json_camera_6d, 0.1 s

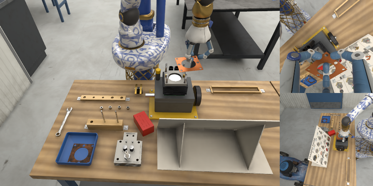R 227 -144 777, 6 71 70, 34 65 -69, 25, tips 0 -21 132, 18 9 132, -19 10 133. Base. Camera 1450, -4 -71 -70
{"arm": {"position": [0.227, -0.144, 0.777], "rotation": [0.940, -0.275, 0.201, 0.336, 0.646, -0.685], "gripper": 0.025, "thumb": [0.000, -0.021, 0.132], "index": [0.018, 0.009, 0.132], "middle": [-0.019, 0.010, 0.133]}, "base": [0.000, 0.000, 0.000]}

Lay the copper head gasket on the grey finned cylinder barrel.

{"arm": {"position": [0.191, -0.142, 0.789], "rotation": [0.971, -0.197, 0.134, 0.233, 0.674, -0.701], "gripper": 0.011, "thumb": [0.000, -0.011, 0.126], "index": [0.002, 0.001, 0.121], "middle": [-0.003, 0.002, 0.121]}, "base": [0.000, 0.000, 0.000]}
